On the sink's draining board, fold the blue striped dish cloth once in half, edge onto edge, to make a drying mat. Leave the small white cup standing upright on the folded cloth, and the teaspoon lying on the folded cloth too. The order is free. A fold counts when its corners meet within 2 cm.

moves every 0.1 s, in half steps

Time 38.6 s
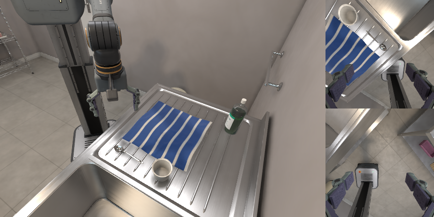C542 R366587322500600500404500472106e344558396 L470592352500600500404500472106e448560427

R498498504 L498498504500500500494
L506502513496496501500
L517510528490490501485
L534520550480484502500
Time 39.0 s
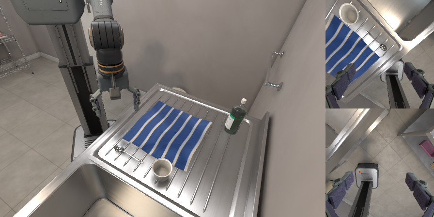C542 R366587322500600500404500472106e344558396 L471593354500600497405499470096e449563428

L549530569472478501480
L559536584467472502500
R501496504 L566540594466468504486
L567540601470466505500
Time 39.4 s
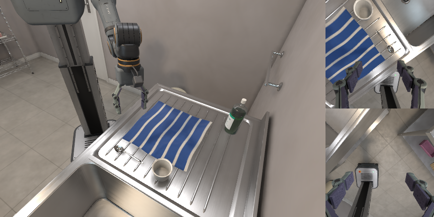C542 R366587322500600500404500472106e344558396 L481599366500598480411491456072e456577445

L566542610476466506484
L563542618487466509500
L558542625499466511487
L554540629511468515500
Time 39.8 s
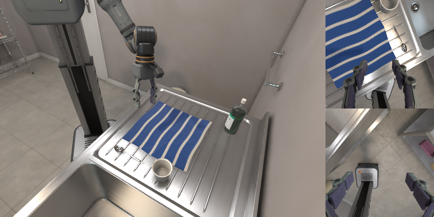C542 R366587322500600500404500472106e344558396 L490605382501596472419484443055e471583471

L548538631520468517489
L545536631527470518500
L541534627534472520490
L539532624536474522500
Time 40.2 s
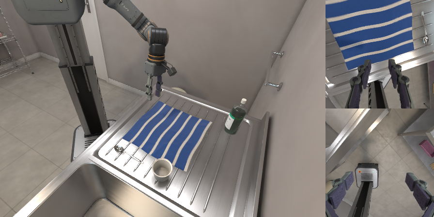C542 R366587322500600500404500472106e344558396 L498612404494599486433486427037e485574490

L536530621538474522492
L533528618538476522500
L532524614537476520496
L527520599533480519500
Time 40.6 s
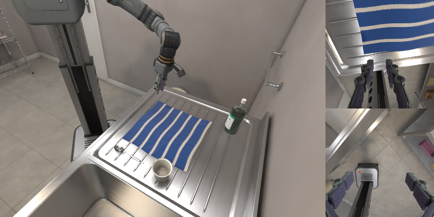C542 R366587322500600500404500472106e344558396 L503617422483599504444494417028e492564498

L521516580526484514500
L513510556519490510500
hold
L501500516
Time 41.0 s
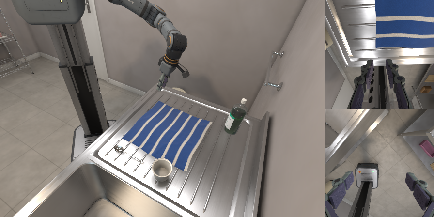C542 R366587322500600500404500472106e344558396 L506619430478597512449499414028e494560501

hold
hold
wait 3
L496496504
L494494505
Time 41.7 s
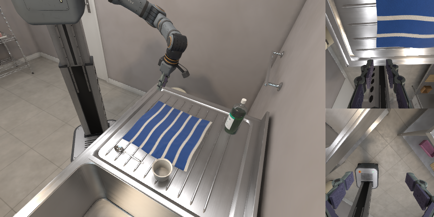C542 R366587322500600500404500472106e344558396 L506619431478597513450500414028e494560501

hold
hold
hold
hold
L496518504
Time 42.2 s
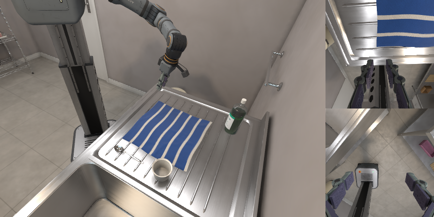C542 R366587322500600500404500472106e344558396 L506619431478597513450500414028e494559502

L497538505
L495560507
L495572507
L493578507
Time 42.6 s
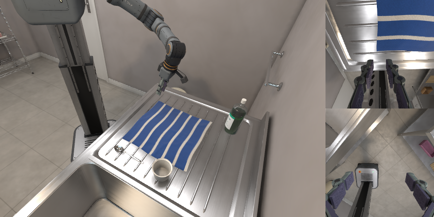C542 R366587322500600500404500472106e344558396 L505628432477596513450500414028e491565501

L493578507
L493568507
L494556505
L494544505
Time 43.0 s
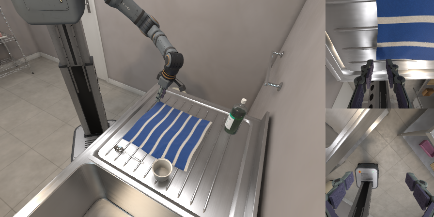C542 R366587322500600500404500472106e344558396 L505639432477596513450500414028e486572499

L494532503
L496520504
hold
L497502503
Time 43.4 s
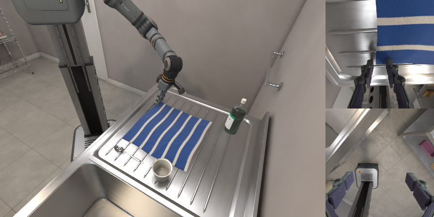C542 R366587322500600500404500472106e344558396 L504643432477597513449500414028e484574499

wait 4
L497500503
hold
L497502503
L496502501500500500493
L495500497
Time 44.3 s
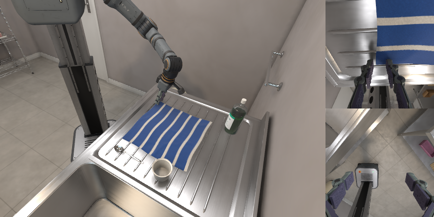C542 R366587322500600500404500472106e344558396 L504643432478597513449500414028e484574499

L493500495500500500486
L492500494
L492500494500500500487
L492500494
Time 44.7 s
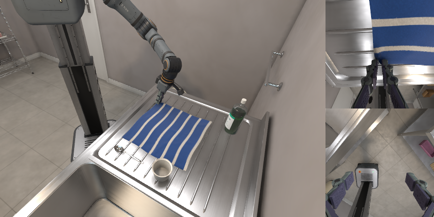C542 R366587322500600500404500472106e344558396 L503643431477597513449500414009e483575498

L493500493
L492500491500500500495
hold
L493500495
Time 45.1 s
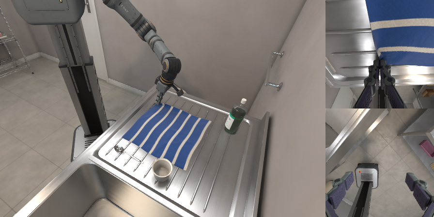C542 R366587322500600500404500472106e344558396 L503643430477597513449500414000e482577496

L496502498
hold
hold
hold
L505486490499500496500
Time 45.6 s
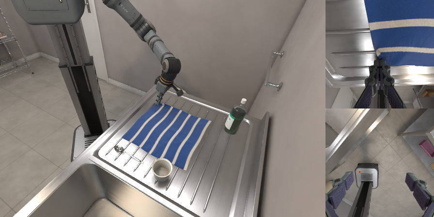C542 R366587322500600500404500472106e344558396 L502643429477597513449500414000e482577496

L513474478496500493500
L520458466493500490500
L526448460493500490500
L528444459492500488500
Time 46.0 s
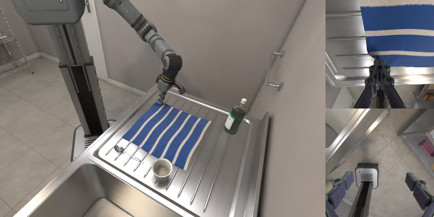C542 R366587322500600500404500472106e344558396 L506638424482598510449500414000e483576494

L526442458494500487500
L525450462495500488500
L519456467495500491500
L511472479
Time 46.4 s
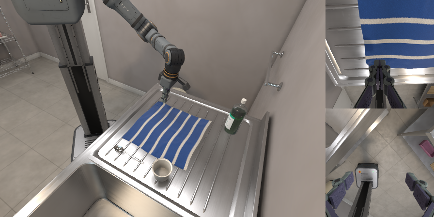C542 R366587322500600500404500472106e344558396 L510630418488599507449500414000e484575489

L505484490
hold
L499496501499500499500
hold
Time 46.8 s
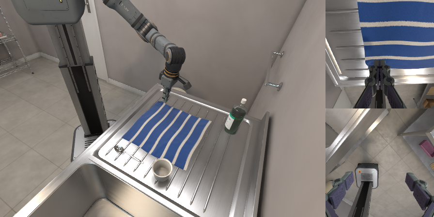C542 R366587322500600500404500472106e344558396 L510629417488599507449500414000e484575488

hold
L491506516501500501509
L483516534501500504518
L476526554500502508500
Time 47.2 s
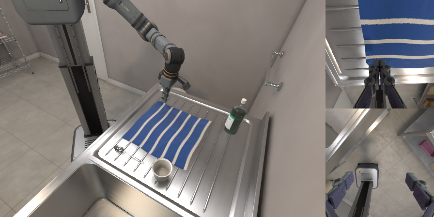C542 R366587322500600500404500472106e344558396 L509631419487599507449500414004e485574490

L471532566501502510526
L469536568499502511500
L470538562501500510507
L478538547500500508500
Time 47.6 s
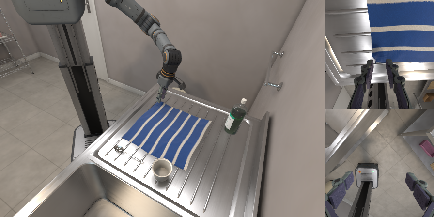C542 R366587322500600500404500472106e344558396 L505637429482598507449497414028e487571500

L484536530
L491532516
L494528508
hold
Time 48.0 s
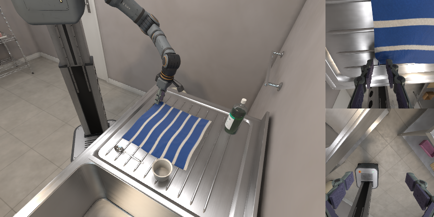C542 R366587322500600500404500472106e344558396 L504642432480598507449496414028e486571503

L497510503
hold
hold
hold
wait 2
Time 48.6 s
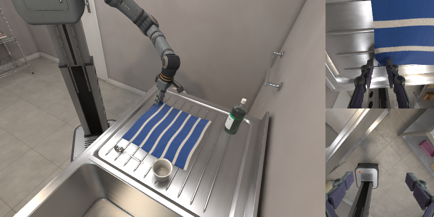C542 R366587322500600500404500472106e344558396 L504643432481598507449496414028e485572503

hold
L497502503
hold
L497504500500500500495
L496502498
L495502497500500500490
L493502495
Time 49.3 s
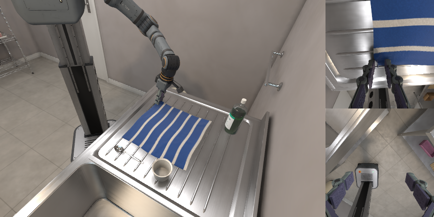C542 R366587322500600500404500472106e344558396 L504643432481598508449497414018e485573502

L492502494499500501491
L492502494
L492502494499500501493
L492502494499500501493
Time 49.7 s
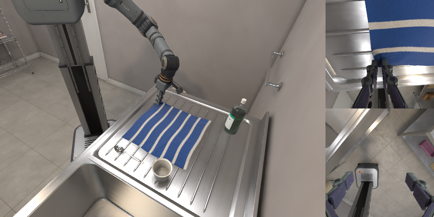C542 R366587322500600500404500472106e344558396 L503643430480598507449496414004e484574501

L492502494
L493502495500500500500
L493502495
hold
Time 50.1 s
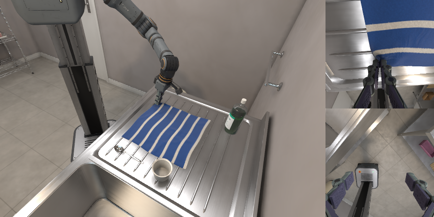C542 R366587322500600500404500472106e344558396 L502643429480598507449496414003e483574501

L496502498
hold
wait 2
L502484496
L506470489499500499500
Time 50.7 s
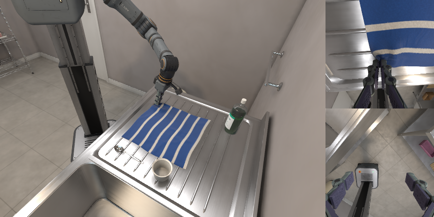C542 R366587322500600500404500472106e344558396 L502643429480598507449496414003e483575500

L514456477499500496500
L522448467498500491500
L528446456496500490500
L531446451496500487500
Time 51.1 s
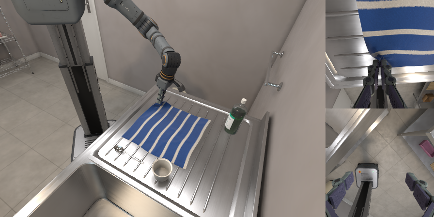C542 R366587322500600500404500472106e344558396 L505636424483598506449496414003e485574497

L531452454496500487500
L525460462495500488500
L515472475
L508484488
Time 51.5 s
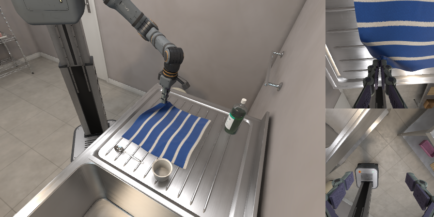C542 R366587322500600500404500472106e344558396 L509631418489599504448498414003e485574491

hold
hold
hold
hold
hold
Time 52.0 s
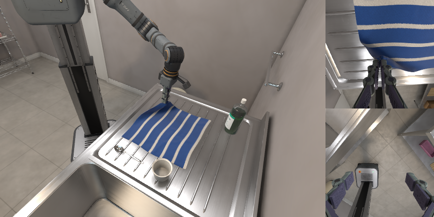C542 R366587322500600500404500472106e344558396 L510630417490599503448498414003e485574491

L494488481500500497500
L494478460499502496500
L492468437499502493500
L493464426498500491500
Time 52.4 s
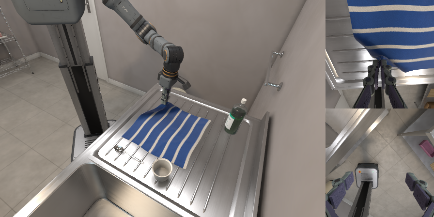C542 R366587322500600500404500472106e344558396 L510627411492600503448498415003e483576485

L491462422498500491500
L493462420498500491500
L491460422498500491500
L490462420498502491500
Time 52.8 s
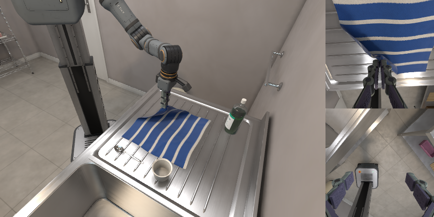C542 R366587322500600500404500472106e344558396 L509621398496600502448500415003e478578472

L483462421496500493500
L477466424496502493500
L464472430497500494500
L455478438
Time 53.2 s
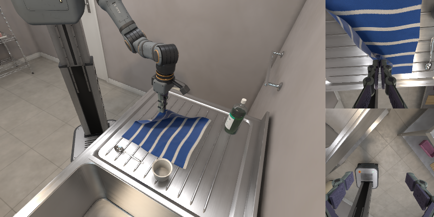C542 R366587322500600500404500472106e344558396 L506617386499600501447500415003e473577459

L443484446
L437488451
L436492455499500499500
L436494458
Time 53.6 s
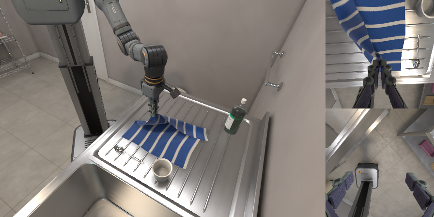C542 R366587322500600500404500472106e344558396 L497615378500600501448501415003e466577451

L436498461
L437500465
L438506470
L440510476
